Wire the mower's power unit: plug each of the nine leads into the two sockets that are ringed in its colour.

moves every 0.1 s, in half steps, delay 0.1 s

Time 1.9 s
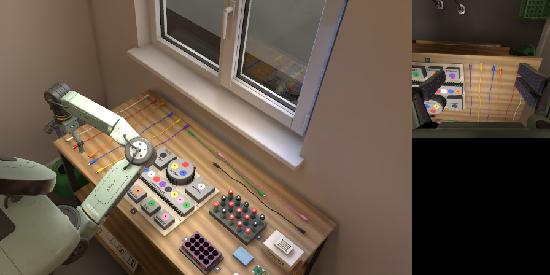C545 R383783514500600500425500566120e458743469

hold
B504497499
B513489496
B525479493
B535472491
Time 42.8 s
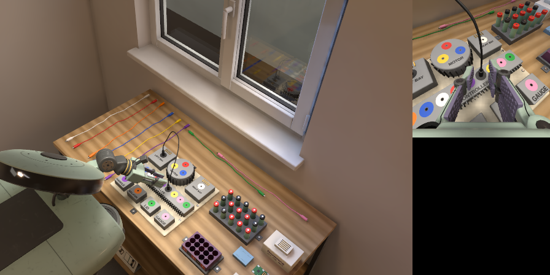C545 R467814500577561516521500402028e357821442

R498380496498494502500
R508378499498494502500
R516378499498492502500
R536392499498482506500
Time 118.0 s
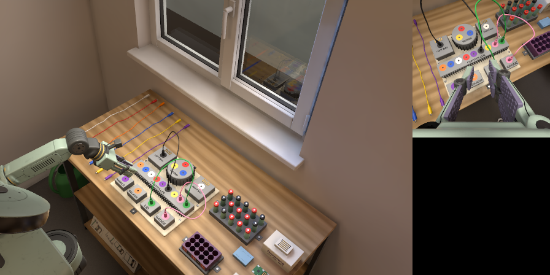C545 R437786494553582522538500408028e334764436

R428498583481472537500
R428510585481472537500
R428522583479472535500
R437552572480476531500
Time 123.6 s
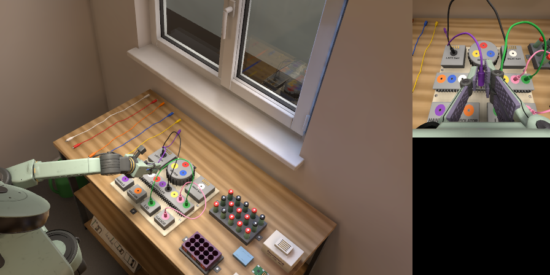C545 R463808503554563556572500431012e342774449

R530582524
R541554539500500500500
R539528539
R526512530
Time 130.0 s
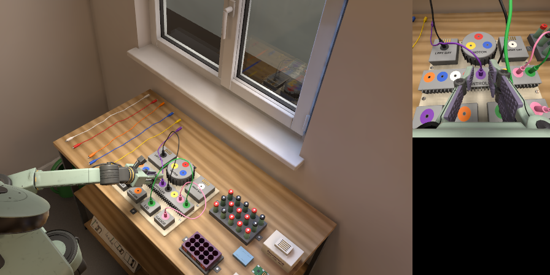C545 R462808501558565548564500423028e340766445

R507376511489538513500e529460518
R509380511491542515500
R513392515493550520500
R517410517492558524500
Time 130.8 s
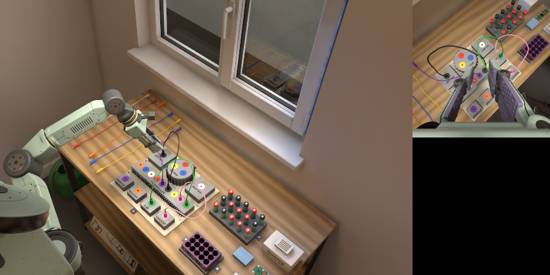C545 R466771507552586499498500400028e365754461

R517504521510564531500
R517504521514564529500
R517504521516564527500
R515502519520566525500
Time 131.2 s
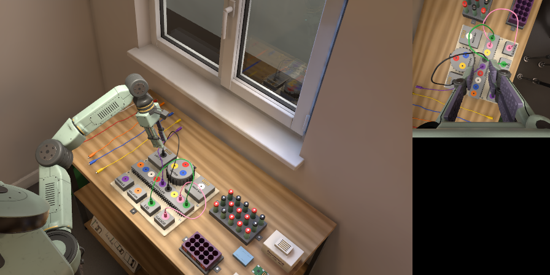C545 R470771511528595484451500413028e389750469

R513504519522564524500
R511504519525562520500
R511504517523556514500
R509502513519544509500
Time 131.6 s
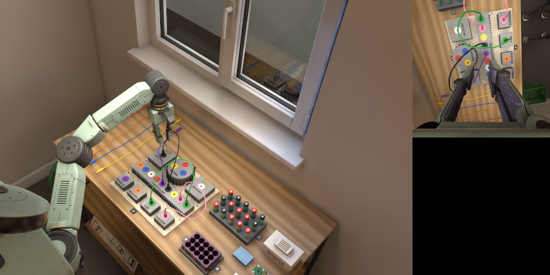C545 R473771515506599491416500446028e404746469

R506500506512526507500
hold
hold
hold
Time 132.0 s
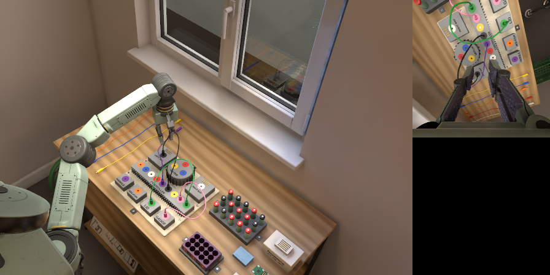C545 R474772517499600499406499465028e406745469

hold
B502502500
B507507500
B514513500
B522520500
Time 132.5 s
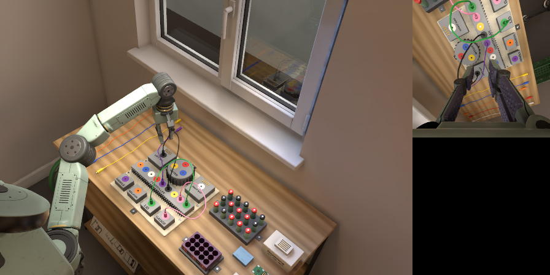C545 R474771519499600500406499465028e406745473

B528526501
R500502502 B534532501
B538535501
B541538501
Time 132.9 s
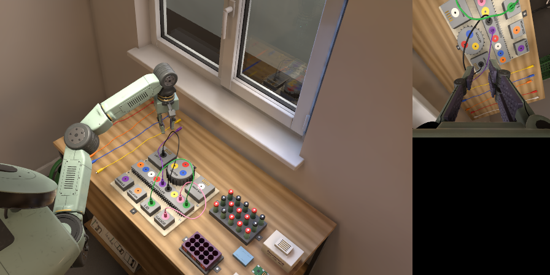C545 R474772534499600500407499464028e406745486

B542540501
B542540500
B542539500
B539536501
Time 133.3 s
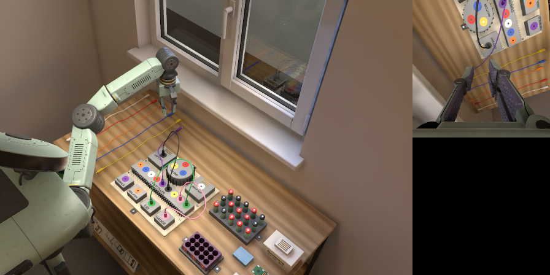C545 R473772560499600499407499464028e406745511

B536534501
B531530501
B525524500
B518517500
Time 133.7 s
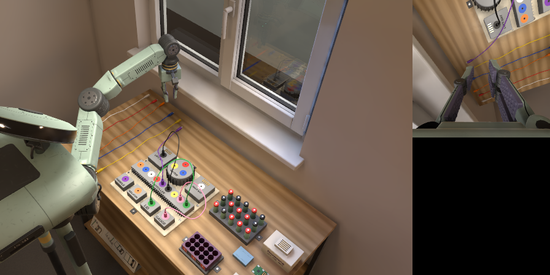C545 R473772584499600499407499464028e406745536

B512511500
hold
hold
hold
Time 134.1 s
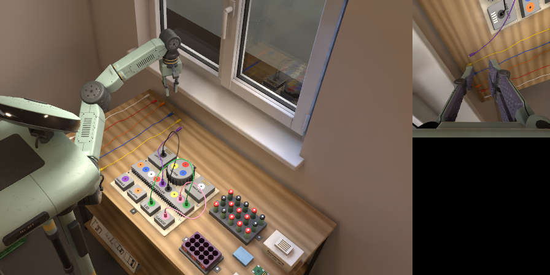C545 R473772590499600499407499464028e406745540

hold
hold
hold
hold
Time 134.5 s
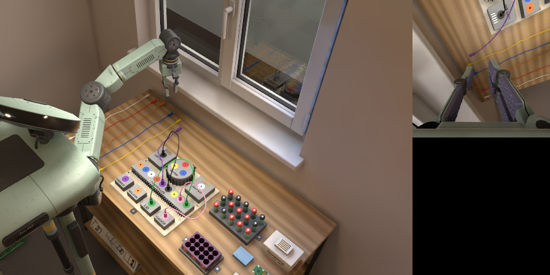C545 R473772589499600499407499464028e406745540

R502528504500516500500
R504560506500532500500
R505584510500544500500
R507594513500552500500
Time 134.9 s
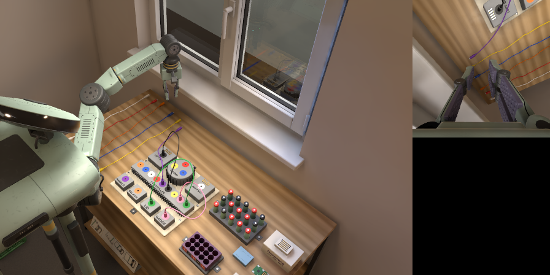C545 R474783590499600500401499484028e404751542

R509600513500556500500
R509604513500558498500
R511606517500558498500
R513602519500558500500
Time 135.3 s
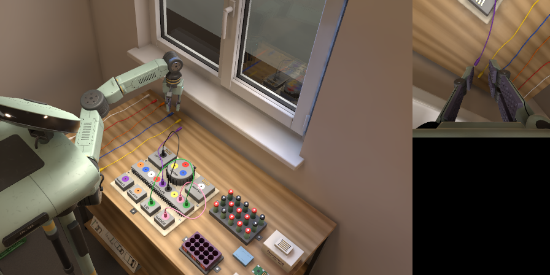C545 R475802593500600500402500521028e402760545

R517602521500560500500
R516598523500556498500
R513588519500542498500
R509576513502528500500
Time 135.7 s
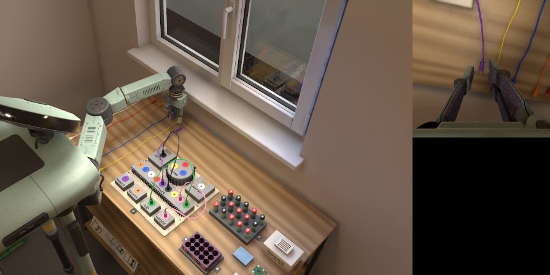C545 R479824598500600499419500559028e404772548

R506560506502516500500
R502540502
R500522502
R500506500500500500500
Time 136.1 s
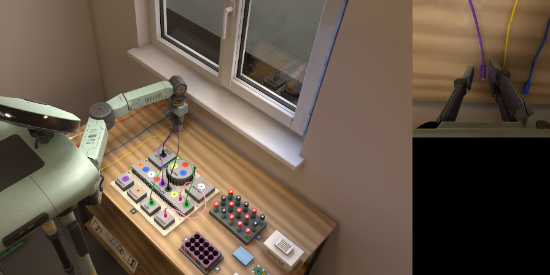C545 R480835599500600500425500567028e405779548

R500500500
hold
R498502500500500500494
R496510500500498500500
R494518502
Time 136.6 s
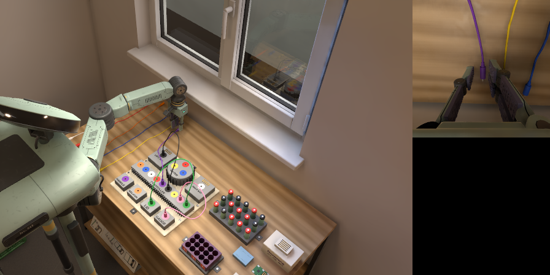C545 R480836599500600500426500567026e405779548

R496524502
R498522500
R498516500
R498510500500498500500
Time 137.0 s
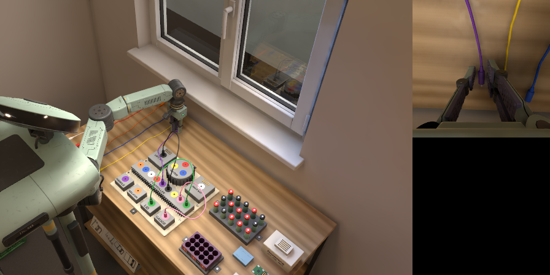C545 R479841599500600500425500566022e404782548

hold
hold
hold
R500500500500500500488
hold
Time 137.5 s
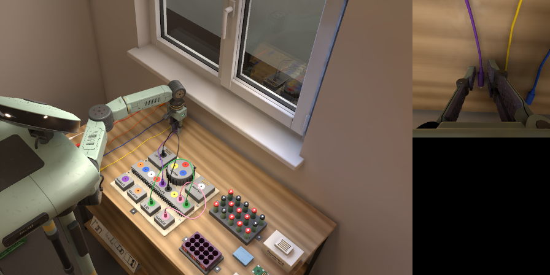C545 R479842599500600500424500565020e404782548

hold
hold
hold
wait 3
R496466496500498500500
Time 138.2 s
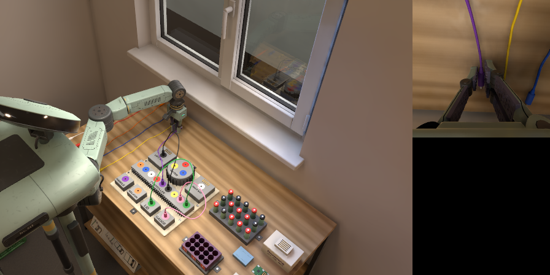C545 R479842599500600500424500565012e404782548

R493430489498494502500
R489402483496484504500
R489388481492474505500
R489384479489466507500
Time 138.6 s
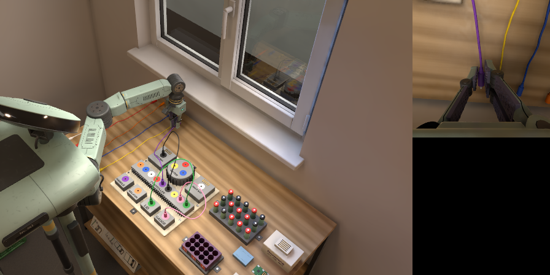C545 R477826596498600498419500559012e404772548

R489384479487462507500e523430490
R489380479485460507500e525424484
R488382477483456507500
R486398471482448505500
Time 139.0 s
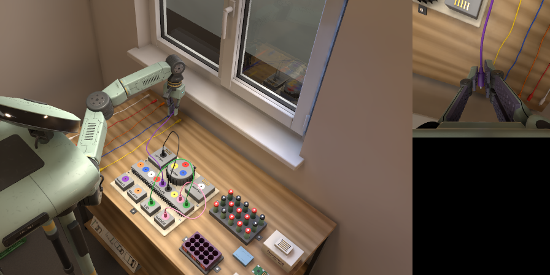C545 R475804593496599489407500537012e407761546

R480416467478440504500
R476450464476436502500
R475478462474434498500
R475496462474434494500
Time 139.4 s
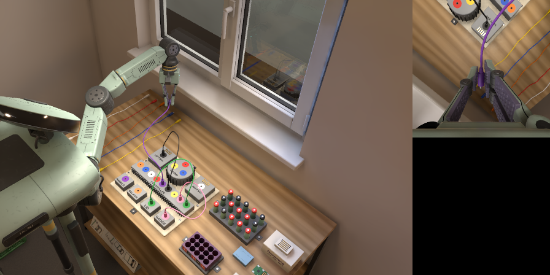C545 R471785585502596473400500495012e407753543

R473500460474432492500
R473500460477432490500
R473502460477434486500e385520478
R476502464481442485500e392516470
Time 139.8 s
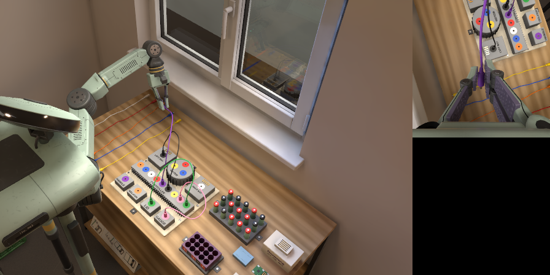C545 R465785577523590463415500448012e387757542

R480502471487454487500
R489500483493474491500
R496502496496490496500
hold
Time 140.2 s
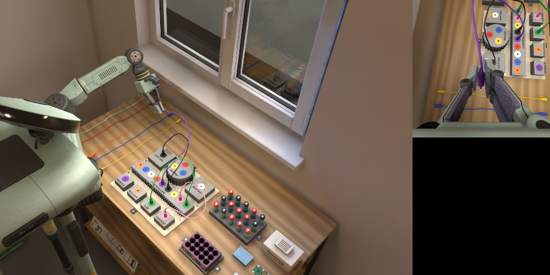C545 R461785571543584465437500422012e369760537

hold
R500500500
B499500500
B492498500
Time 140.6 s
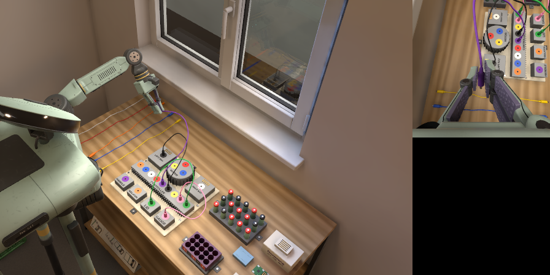C545 R461785571543583465437500422012e369760536

B480496499
B465494498
B453492498
B444490498
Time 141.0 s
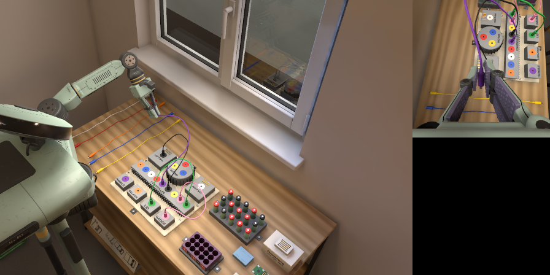C545 R455785559543583465437500422012e362760525

B441490498
B441490497
B446491497
B452492498
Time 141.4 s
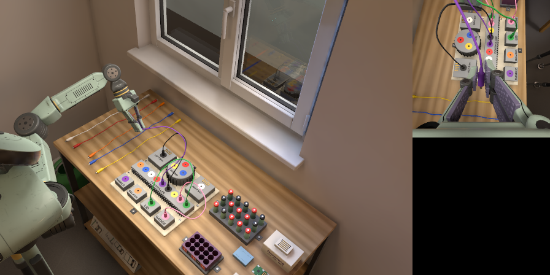C545 R441785537543583465436500423012e348760504

B463493498
B476496499
hold
hold
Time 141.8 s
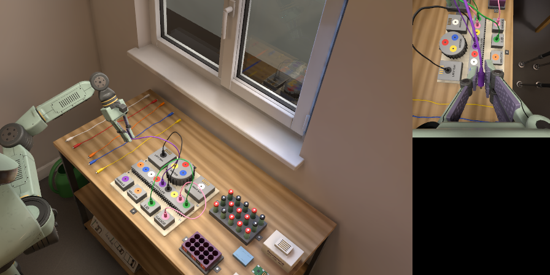C545 R435784527543583465436500423012e342760495

hold
hold
hold
hold
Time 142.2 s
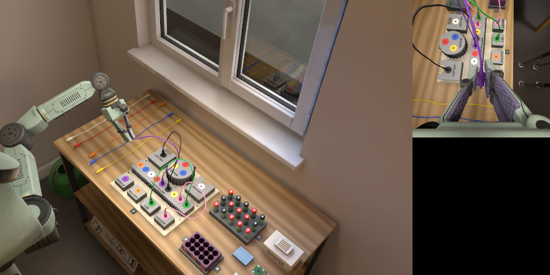C545 R436785528543583464436500423012e342760495

hold
hold
R491500489496484496500
R479500478493466489500
R468500470491452485500
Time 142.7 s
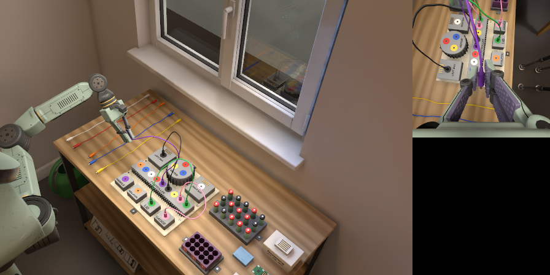C545 R434785526550581468446500416012e335762492

R465502463491444481500
R465508461493442479500
R463522461495442480500e393520398
R466548466495444480500e405522393
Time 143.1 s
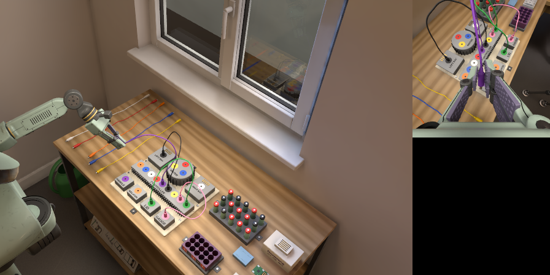C545 R426787518570571490485501401012e312766473

R472576470497448482500e421532398
R482594477499462486500e445538422
R489606483501472490500e464532443
R503608492500484494500e484528477
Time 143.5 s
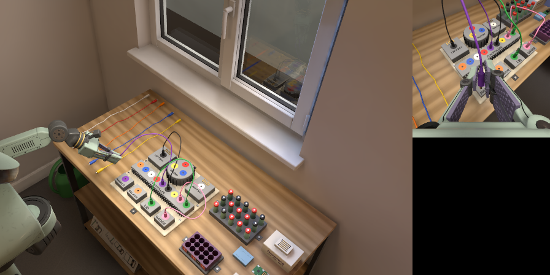C545 R422803513577563511514500401012e301771458

R518596499500494498500e505520512
R540572507e521506542
R553548510e532490556
R549522510e533476550
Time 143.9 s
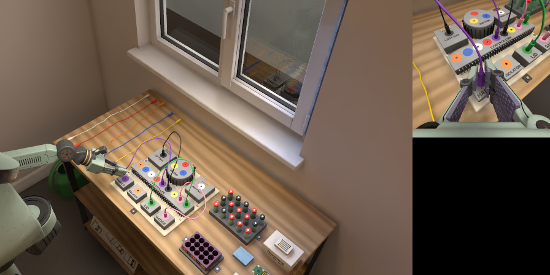C545 R430823514577561515519499402012e303775462

R537508509
R520502505
hold
hold
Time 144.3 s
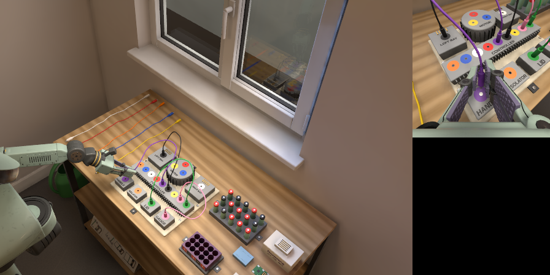C545 R435824515577562515519500402012e306772468

hold
hold
hold
R496508500
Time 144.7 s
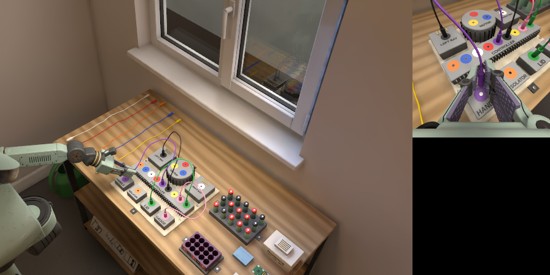C545 R435824515577562515519500402012e306772468

R492514497
R492514497
R494510498
R494506498
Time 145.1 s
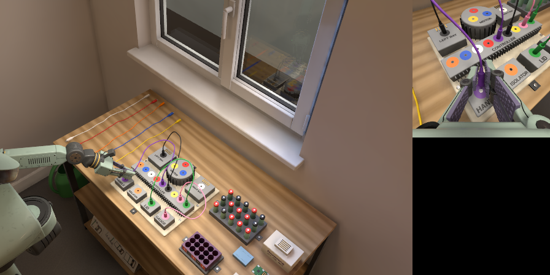C545 R433826514577562515519500402012e306774467

R492506497500500500500
R492504499
R490502499
R488500499
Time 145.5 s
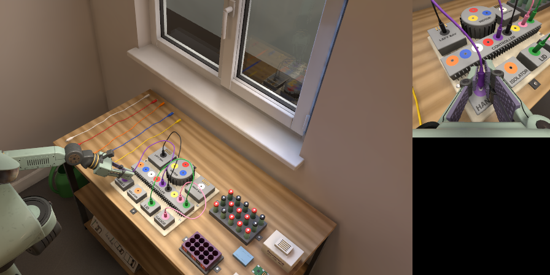C545 R433826514578561515519500402012e305775466

R484500497
R484500497500500502497
R484502497
R484504499
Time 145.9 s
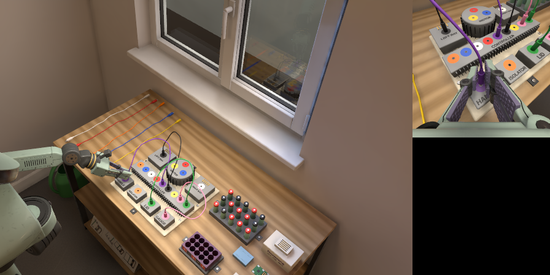C545 R430826513578561515519500402012e303776463

R484504499
hold
hold
hold
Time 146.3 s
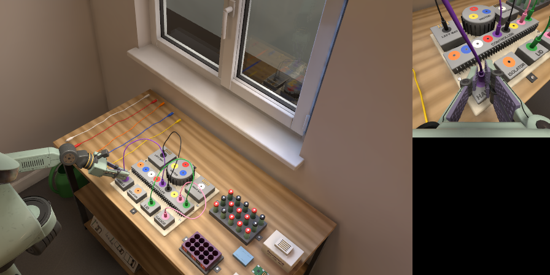C545 R428826513578561515519500402012e301777461

hold
hold
hold
hold
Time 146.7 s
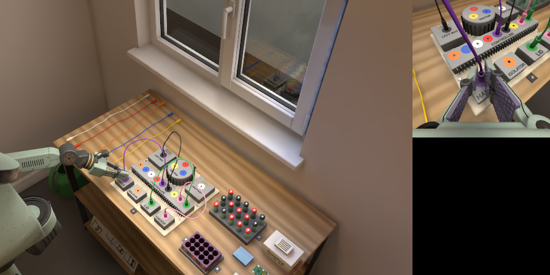C545 R428826513578561515519500402012e301777461

hold
hold
R498504500500500502494
R498506500500500502494
R498506500500500502494
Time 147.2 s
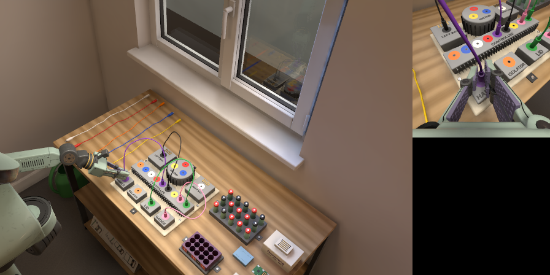C545 R428826513578561515519500402012e302777461

hold
hold
R498510500
R498514500
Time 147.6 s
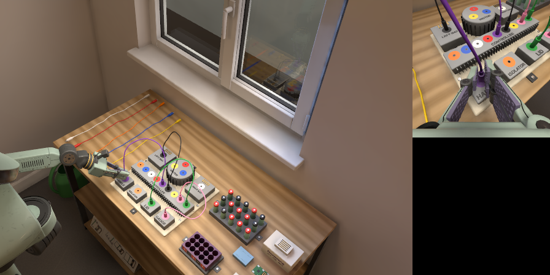C545 R428826513578561516519501402011e301777461

R498516500
R498518500
R498522500
R500524500
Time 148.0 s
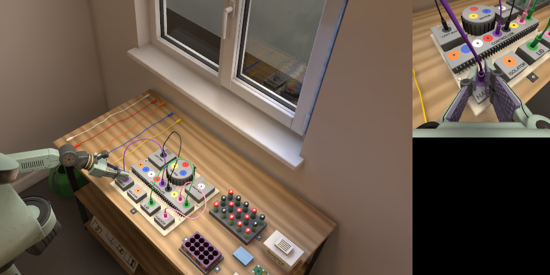C545 R428827513578560516519501402011e301778461

R500520500
hold
R500510500
R500502500
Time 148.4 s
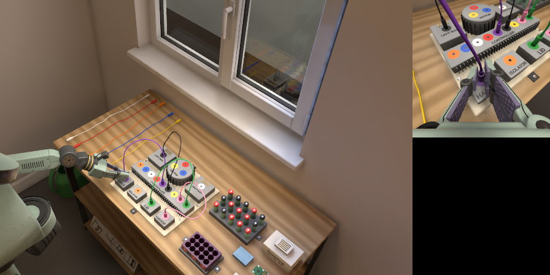C545 R428827513578560516519501402011e301778461

R500500500498500504500
hold
hold
R498500500500500500511
